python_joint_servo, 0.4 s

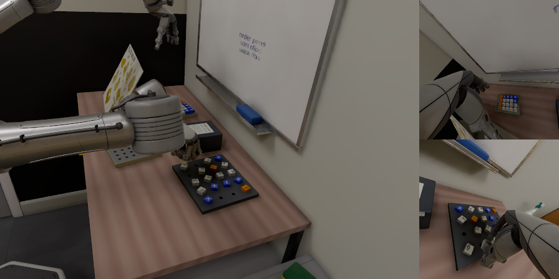R joints 89 47 -92 109 68 -100 138, 663 -177 833, -2 -2 -100, 53 -84 1, 5, tips 17 36 122, 19 66 124, 7 48 72, -11 45 64. L joints 116 41 -96 47 -91 81 -122, 799 162 1114, 0 0 -100, -87 -50 0, 104, tips 9 10 133, 25 -112 135, 6 -113 135, -11 -113 131. Torso joints 570. Base. Camera 214 -817 1379, 56 65 -51, 79 -61 8
right.servo_j([1.558, 0.813, -1.605, 1.903, 1.184, -1.748, 2.410])
right.gripper.move(0.005)
right.move_thumb(0.017, 0.036, 0.122)
right.move_index(0.019, 0.066, 0.124)
right.move_middle(0.007, 0.048, 0.072)
right.move_ring(-0.011, 0.045, 0.064)
left.servo_j([2.019, 0.718, -1.668, 0.826, -1.595, 1.421, -2.132])
left.gripper.move(0.104)
left.move_thumb(0.009, 0.010, 0.133)
left.move_index(0.025, -0.112, 0.135)
left.move_middle(0.006, -0.113, 0.135)
left.move_ring(-0.011, -0.113, 0.131)
torso.move(0.570)
base.move(0.000, 0.000, 0.000)

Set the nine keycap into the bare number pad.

right.servo_j([1.570, 0.917, -1.650, 2.135, 0.870, -1.361, 1.878])
right.gripper.move(0.000)
right.move_thumb(0.017, 0.039, 0.121)
right.move_index(0.019, 0.063, 0.122)
right.move_ring(-0.010, 0.045, 0.064)
left.servo_j([2.019, 0.716, -1.667, 0.821, -1.594, 1.423, -2.136])
torso.move(0.569)
